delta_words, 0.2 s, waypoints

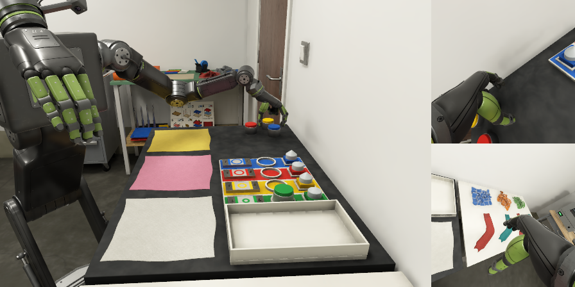R -219 144 440, 0 100 0, 77 0 -64, 96, tips 15 -12 123, 21 106 124, 4 106 125, -13 107 122, -28 104 102. L 220 406 1175, 2 100 1, -100 2 -4, 74, tips 15 -2 125, 23 -91 125, 6 -91 125, -10 -40 66, -21 -39 60. Base. Camera 494, -1 38 92, 100 2 0

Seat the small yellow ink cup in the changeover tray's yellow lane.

R right 0 tipaway 0 L right 4 away 35 tipaway 0 open 1t500500500i500500500m500500500r500500499l500500500 B500500500
